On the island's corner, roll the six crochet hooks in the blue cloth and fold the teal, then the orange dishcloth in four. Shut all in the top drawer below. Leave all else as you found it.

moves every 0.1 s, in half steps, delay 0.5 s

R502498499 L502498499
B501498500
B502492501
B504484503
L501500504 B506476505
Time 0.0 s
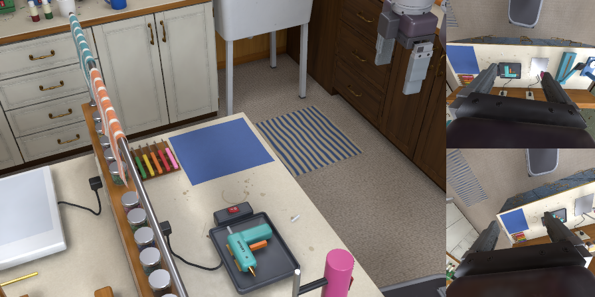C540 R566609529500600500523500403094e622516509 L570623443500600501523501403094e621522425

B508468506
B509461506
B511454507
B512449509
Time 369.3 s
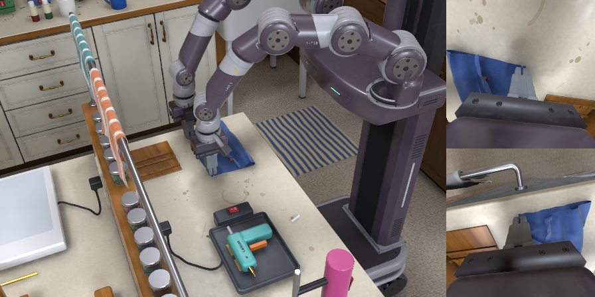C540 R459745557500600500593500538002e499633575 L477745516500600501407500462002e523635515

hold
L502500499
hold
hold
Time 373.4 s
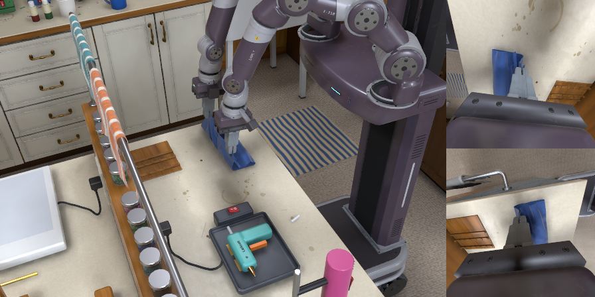C540 R475730564490599496592511537002e512613580 L492730522490599496408489463002e534614520

R525510508498500507500e519506508 L527510509498500507500e509504508
R523510510499500506500 L525512508498500507500
R522510508499500506500 L523512510498500507500
R521510507498500507500 L519510508
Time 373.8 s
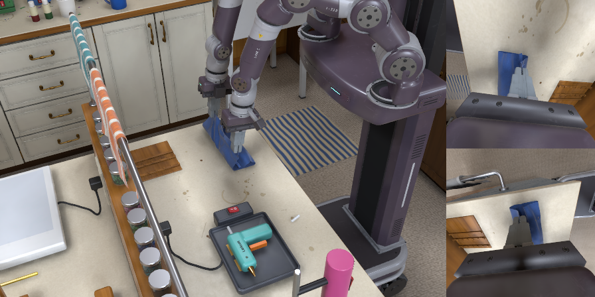C540 R480731566486599494592515537002e514612581 L496731523486599494408485463002e536613522

R519510505497500505500 L519510505498500504500
R514510504497500505500 L515510503497500505500
R512510503 L512510503499500506500
R514508504498500504500 L512508506499500506500
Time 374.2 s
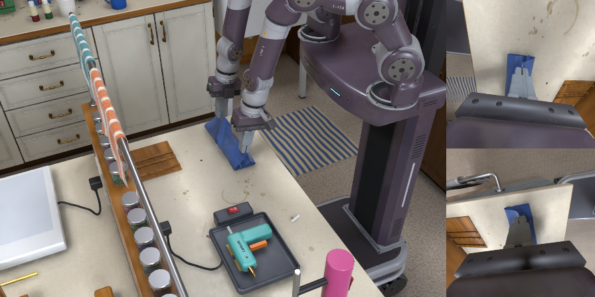C540 R485734568481598493591520537002e518613582 L501734525480598492409479464002e540614525

R514508504 L511508504
R511506504500500503500 L511508504498500504500
R507506502499500506500 L510508502
R507506502 L508506501500500503500
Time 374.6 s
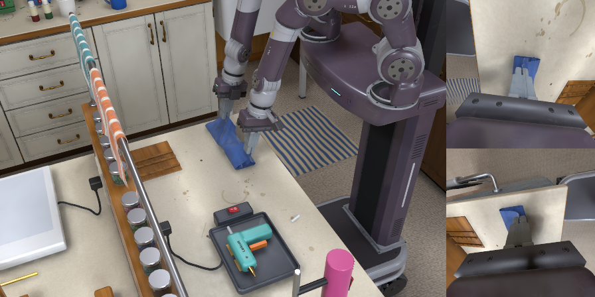C540 R488737569477597490590525536002e526617586 L505737527476597491410475464002e547618526

R507506502498500504500 L508504501498500504500
R506504501 L504502502
hold
hold
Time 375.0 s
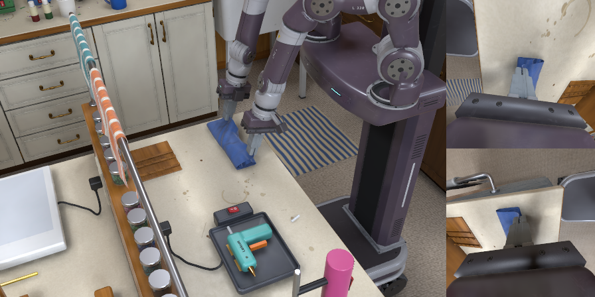C540 R490739570475596490589527536002e532621588 L507739528474596490411472464002e552621526

hold
hold
R503504500500500497500 L506504501500500497500
R506508501503500495500 L507510502502500493500
